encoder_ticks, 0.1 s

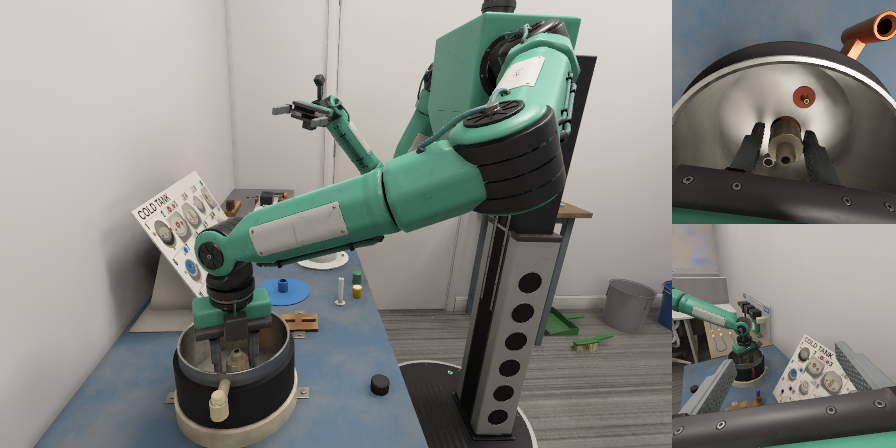R joints 17 15 -10 126 -110 62 -40, 535 -55 432, 44 89 -8, 88 -42 21, 110. L joints 56 56 -81 77 -104 66 -48, 594 464 64, 0 0 -100, -94 -34 0, 43. Torso joints 815. Base. Camera 466 941 471, -5 -95 -32, -100 4 4
2236,2215,1930,3487,792,2754,1592,110,2687,2690,1122,2924,861,2803,1504,43,815,0,0,2048

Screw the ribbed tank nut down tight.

2236,2215,1930,3486,792,2754,1592,110,2687,2690,1121,2924,862,2804,1819,43,815,0,0,2048
